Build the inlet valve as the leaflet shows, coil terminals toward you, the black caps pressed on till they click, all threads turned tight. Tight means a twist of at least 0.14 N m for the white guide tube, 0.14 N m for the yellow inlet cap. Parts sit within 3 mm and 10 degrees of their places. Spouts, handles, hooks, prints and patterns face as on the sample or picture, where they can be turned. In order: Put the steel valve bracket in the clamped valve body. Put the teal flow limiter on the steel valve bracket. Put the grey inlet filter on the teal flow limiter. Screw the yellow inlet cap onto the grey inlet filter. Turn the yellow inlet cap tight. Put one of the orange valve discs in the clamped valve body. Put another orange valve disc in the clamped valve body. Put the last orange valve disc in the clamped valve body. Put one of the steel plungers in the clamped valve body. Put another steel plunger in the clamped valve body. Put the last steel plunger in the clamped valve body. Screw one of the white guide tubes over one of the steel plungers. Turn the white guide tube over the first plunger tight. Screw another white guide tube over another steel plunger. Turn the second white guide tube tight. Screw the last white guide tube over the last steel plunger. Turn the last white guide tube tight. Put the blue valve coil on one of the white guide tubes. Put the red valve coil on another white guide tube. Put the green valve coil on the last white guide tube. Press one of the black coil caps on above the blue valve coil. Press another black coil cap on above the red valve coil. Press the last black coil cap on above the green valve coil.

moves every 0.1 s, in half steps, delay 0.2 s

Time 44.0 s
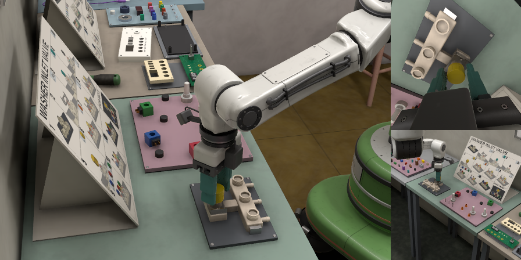C533 R515675464500600500461500408041e588589491

R500500500500398500500
R500498500498436500500
R500500502500474500500
R500498500500496500500
R500500500500500500460
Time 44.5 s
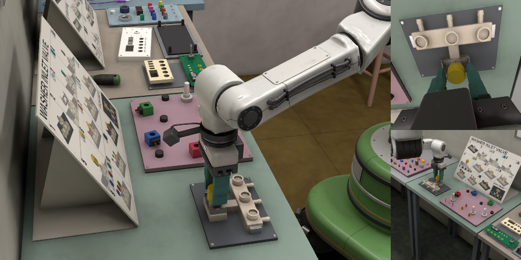C533 R515675464500600500528500404041e589590491

hold
hold
R502498500
hold
hold
hold
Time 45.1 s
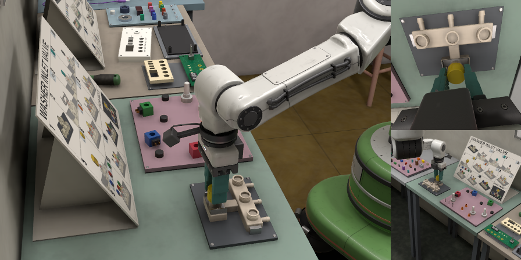C533 R515675464500600500528500404032e589590491

hold
R500498500500546500500
R500498500500592500500
R500498500500614500500e500490496
R500498500500614500500
R500498500500616500500
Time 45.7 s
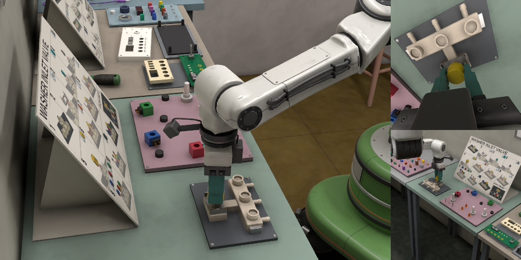C533 R515675464500600500476500403031e589589491

R500498500500616500500e500492496
R500498500500614500500
R500498500500614500500
R500498500500614500500e498492498
R500498500500616500500
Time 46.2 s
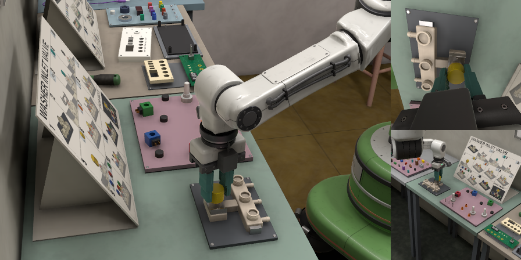C533 R515675464500600500404500471031e588588490

R500498500500616500500
R500498500500614500500e498492496
R500498500500614500500
R500498500500616500500
R500498500500616500500e498494498
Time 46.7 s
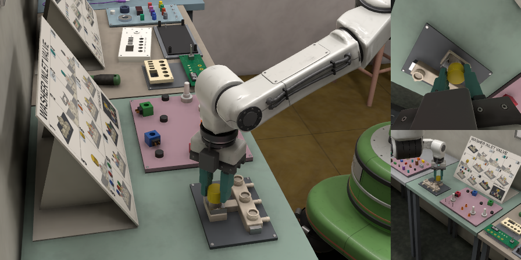C533 R516675464500600500426500567031e588586490

R498498500500614500500
R498498500500614500500
R498498500500616500500e498494498
R500498500500616500500
R500498500500616500500
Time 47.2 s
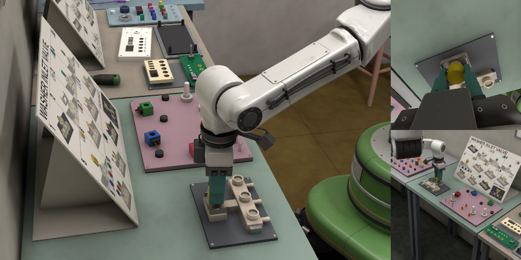C533 R516675464500600500521500598031e588585490

R498498500500614500500e498494498
R498498502500614500500
R498498502500616500500
R500498502500616500500e498494498
R500498502500616500500
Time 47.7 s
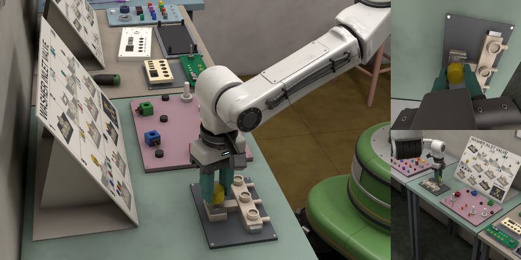C533 R516675463500600500595500532031e587584489

R500498502500614500500
R500498502500614500500
R500498502500610500500e498494498
R500498502500588500500
R500498502500558500510
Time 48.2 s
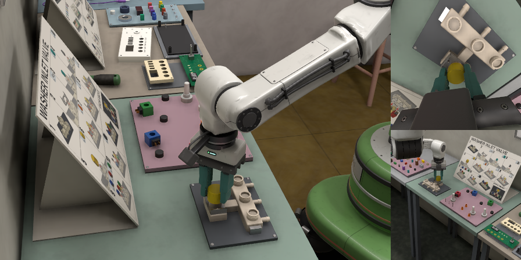C533 R515675463500600500582500443031e587584489

R500498502500528500500
R500498502500510500500
hold
R502498498500492500500
R502498498500454500500
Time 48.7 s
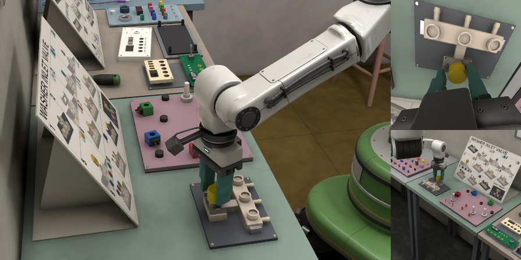C533 R515675464500600500556500417041e587583489

R502500500500416500500e500500500
R500500502500396500500
R500498500500390500500
R500500500500390500500e500502500
R502500500500390500500
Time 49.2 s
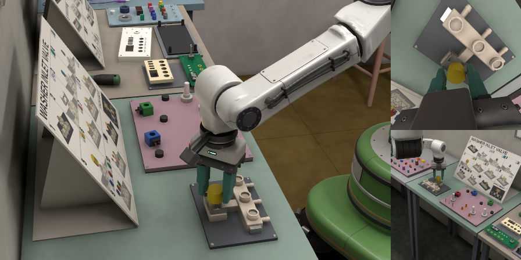C533 R515675464500600500596500473041e587584489

R500500502500390500500
R500498500500390500500e500502500
R500500500500390500500
R500498500500390500500
R500500502500390500500e500502502
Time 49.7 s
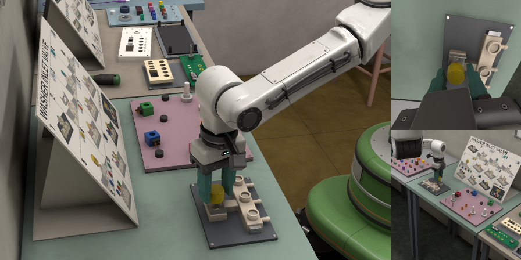C533 R515675463500600500575500566041e587584489

R500500502500390500500
R500498500500390500500
R500500500500390500500e500502500
R500498500500390500500
R500498500500390500500
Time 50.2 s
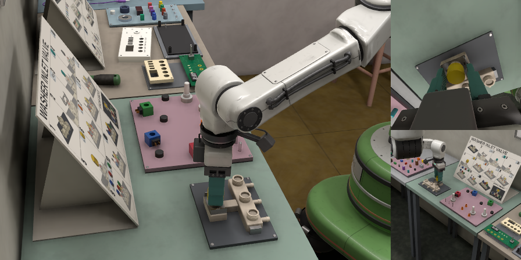C533 R515675464500600500485500599041e588585490

R500498500500390500500e500504502
R500500500500390500500
R500500500500390500500
R500500500500390500500e500502502
R500500502500390500500
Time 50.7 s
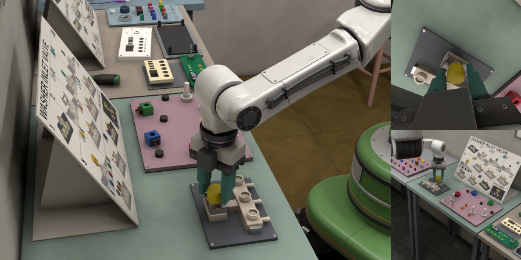C533 R515675464500600500409500542041e588587490

R500498500500390500500
R500500502500390500500e502504502
R502498500500390500500
R500498500500392502500
R500500500500390500500e500502502
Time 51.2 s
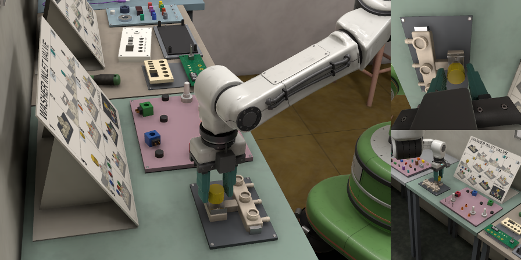C533 R515675464500600500416500446041e588588491

R500500500500390500500
R500498500500390500500
R500500502500390500500
R500500502500398500500e500504502
R500500500500434500500
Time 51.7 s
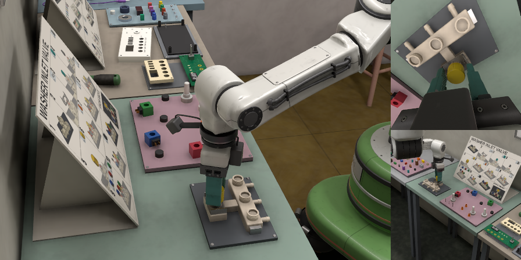C533 R515675464500600500499500400041e589590491

hold
R500498500500496500500
R500498500500500500460
R500498500500500500460
R500500500500500500460
hold
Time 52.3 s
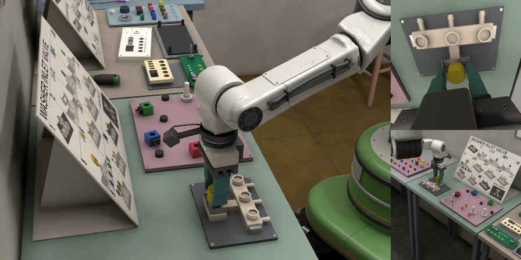C533 R515675464500600500528500404041e589590492

hold
R500498502500502500463
hold
R500498500500500500500
hold
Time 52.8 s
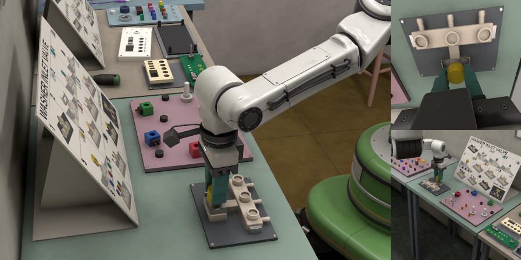C533 R515675464500600500527500404031e589590491

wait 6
R500496500
hold
hold
R500496500500546500500
R500496500500592500500
R500496500500612500500e502490496
R500496500500614500500
R500496500500616500500
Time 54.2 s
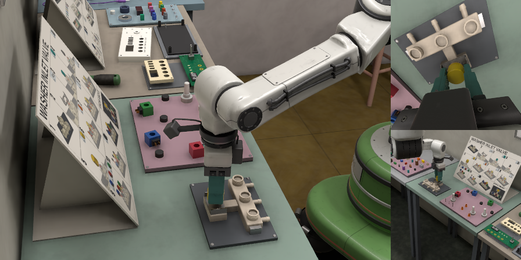C533 R515675464500600500476500403031e588589491

R500496500500614500500e500490496
R500496500500614500500
R500496500500616500500
R500496500500616500500e500492496
R500496500500614500500
